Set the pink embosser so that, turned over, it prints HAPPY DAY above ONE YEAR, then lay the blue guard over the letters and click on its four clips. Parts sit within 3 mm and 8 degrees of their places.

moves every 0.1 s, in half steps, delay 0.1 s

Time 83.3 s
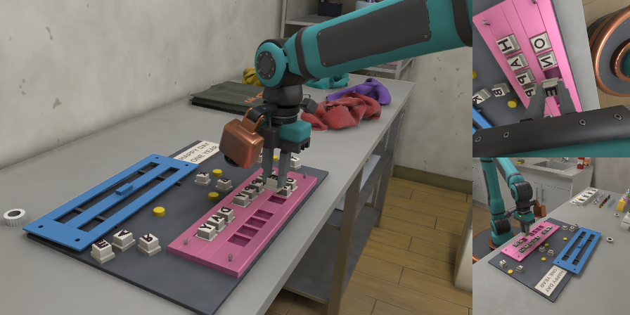C524 R526597435499600500584500446022

R506502500
hold
hold
hold
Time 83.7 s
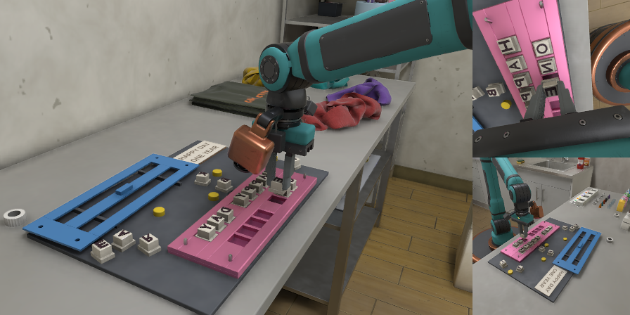C524 R527598436500600500588500453022

hold
hold
R500498497
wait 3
R500514497
R500528497
R500534497
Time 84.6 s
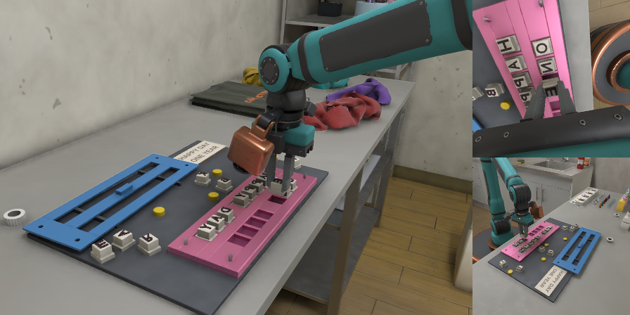C524 R527600436500600500588500453022

R500530500
R500520500
R501514499
hold
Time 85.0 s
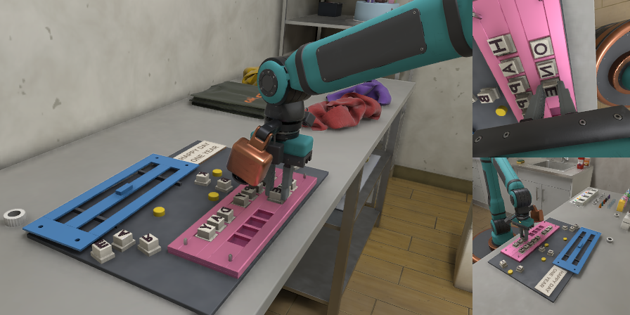C524 R527604436500600500588500453022

hold
hold
hold
R501498499500500500517
hold
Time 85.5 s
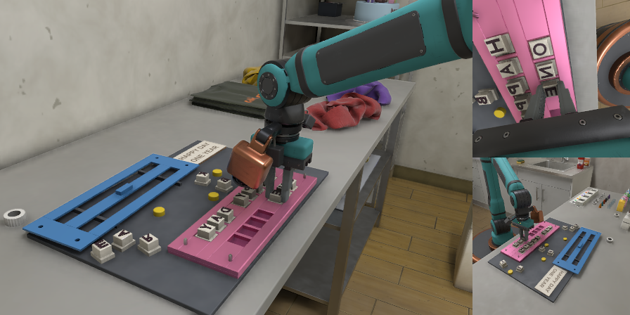C524 R527605436500600500588500453022

hold
hold
R500486500
R500466500
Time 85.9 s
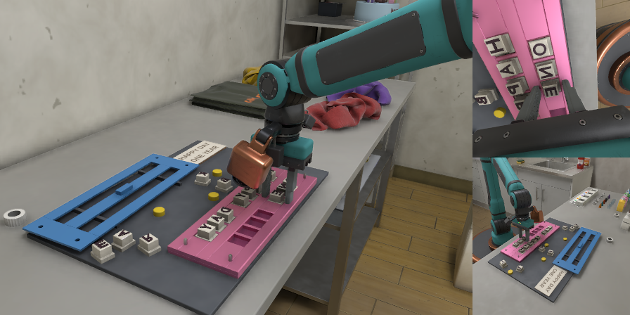C524 R527605436500600500588500453039

R503450506
R508448518500502500500
R514458543500506500500
R522476573500512500500
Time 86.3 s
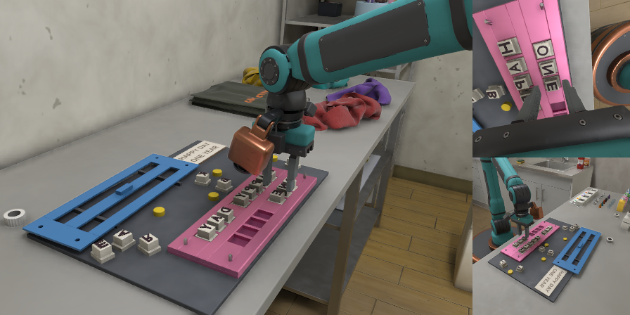C524 R528598437500600500588500453039

R529488601500516500500
R535496618500518500500
R538498626500520500500
R541498629500520500500
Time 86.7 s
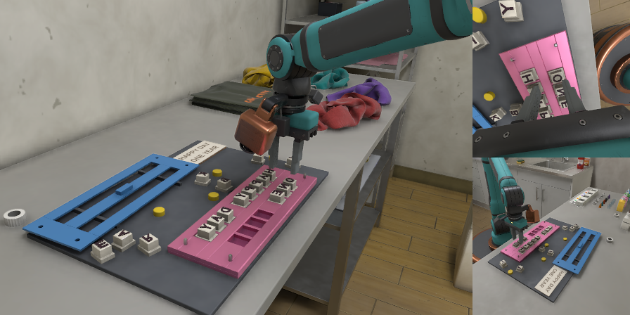C524 R532596453500600500584500445039

R541502626501520499500
R538508623501520499500
R532514606501518499500
R525522581503514500500
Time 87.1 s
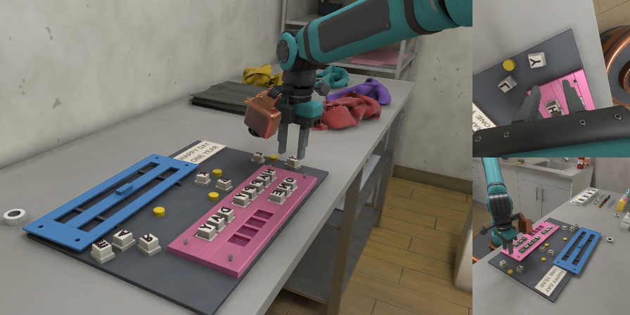C524 R538597474500600499577499436039

R517520552
R509514525
hold
hold
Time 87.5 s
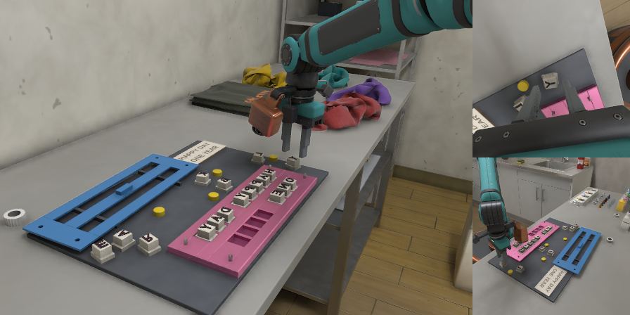C524 R541601483500600500574500433039

R500498500500500500500
hold
R501500499
R500514497
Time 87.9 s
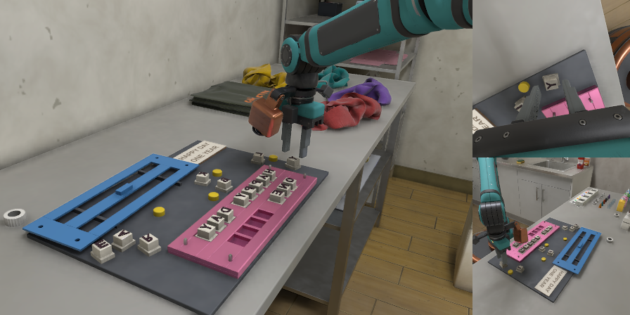C524 R541601483500600500574500433039

R500528497
R500534497500502500500
R500530497
hold
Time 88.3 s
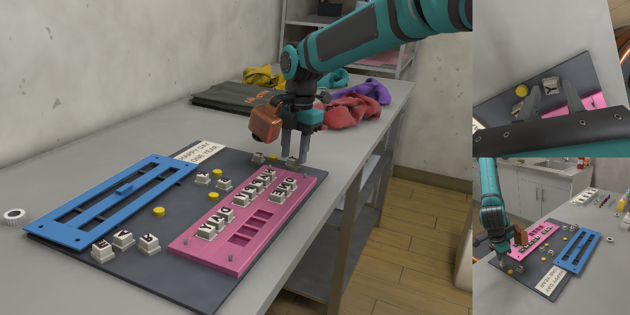C524 R541605483500600500574500432039

hold
hold
hold
R501498499500500500461
hold
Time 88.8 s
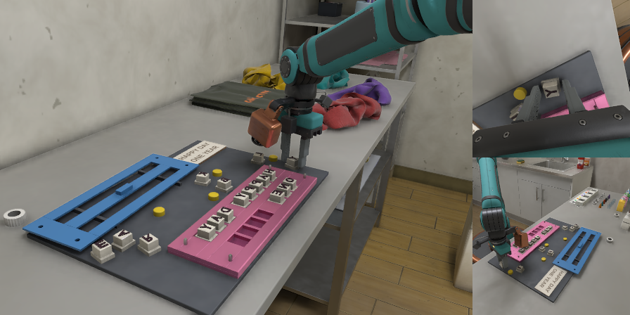C524 R541607483500600500573500432039

hold
hold
R500494497
R500476497
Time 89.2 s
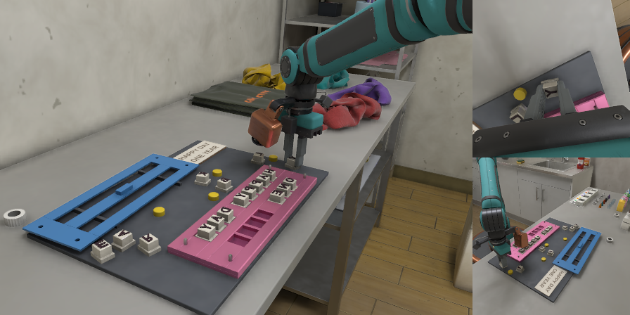C524 R541607483500600500573500432022

R498456496
R494440483500498500500
R489436465500496500500
R478450433500492500500
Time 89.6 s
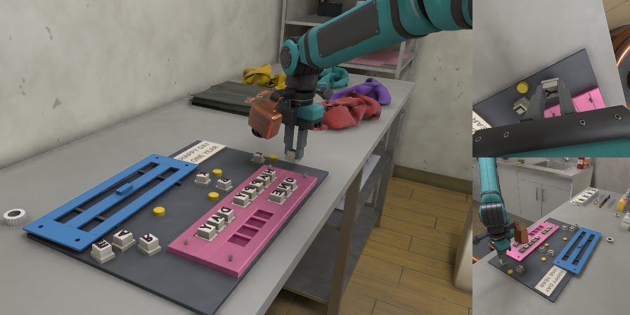C524 R541601482500600500574500432022

R467468404500488500500
R459482380500486500500
R454492367500484500500
R453496360500484500500
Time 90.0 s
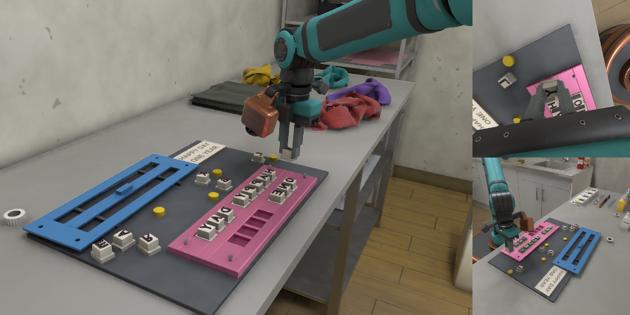C524 R535596467500600500578500437022

R453498357500482500500
R453498357499482501500
R453498360499482501500
R454500364499484501500
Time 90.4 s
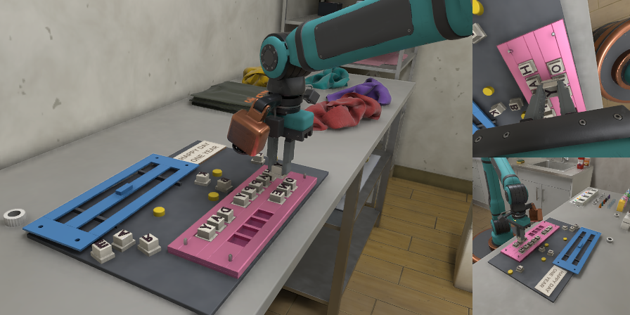C524 R528595445501600501584500445022

R457502373499484501500
R467510395499488501500
R475518424499490501500
R486518454
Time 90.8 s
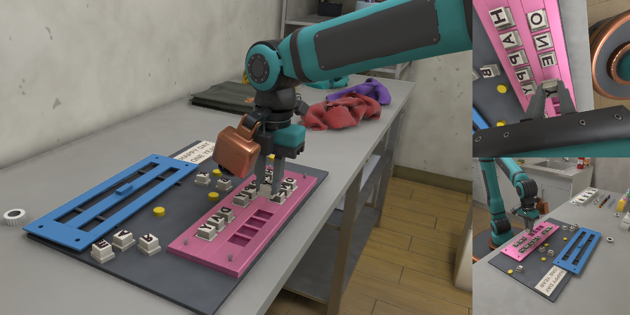C524 R521596425500600501588500452022

hold
hold
hold
hold
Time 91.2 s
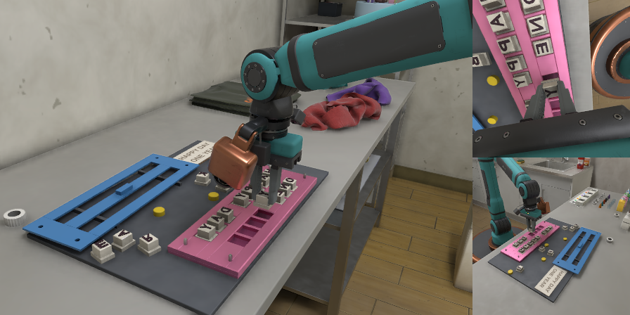C524 R520598421500600500589500454022

R501514501
R501530501
R501536501
R503530500
R501520499
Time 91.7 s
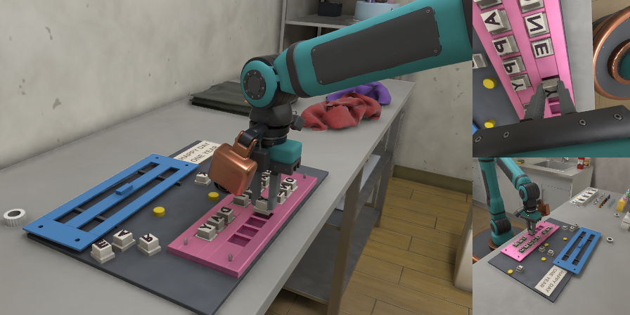C524 R520602422500600500589500454022

R501514499
hold
hold
hold
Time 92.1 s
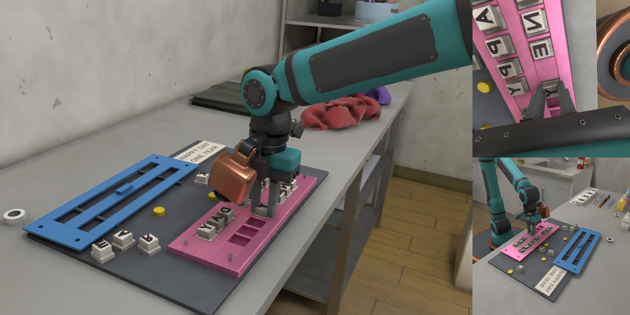C524 R520605422500600500589500454022

hold
R501498499500500500510
R501498499500500500508
hold
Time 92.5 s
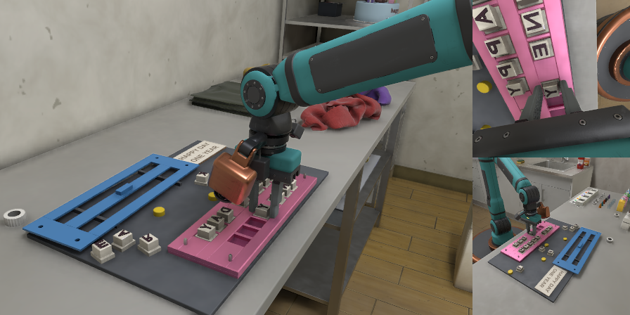C524 R520605422500600500589500454032

hold
R501486499
R501466499
R493450496
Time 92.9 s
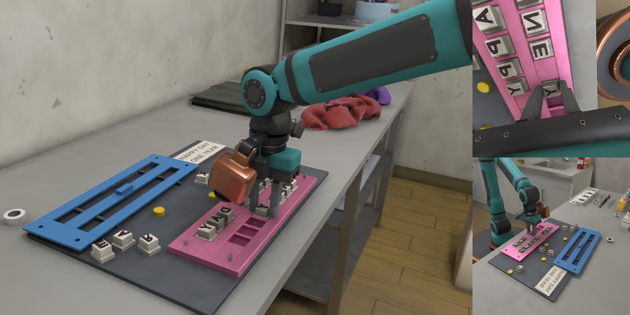C524 R520605422500600500589500454030

R478448488500502500500
R450458475500506500500
R415474459500510500500
R385488445500512500500
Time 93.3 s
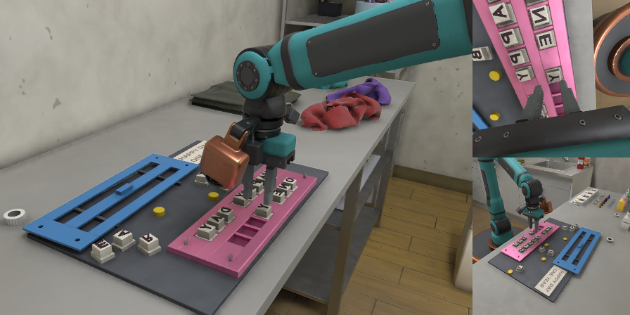C524 R515597419500600500588500452030

R366496435500514500500
R356498429500516500500
R352498427499516501500
R350498426500516503500
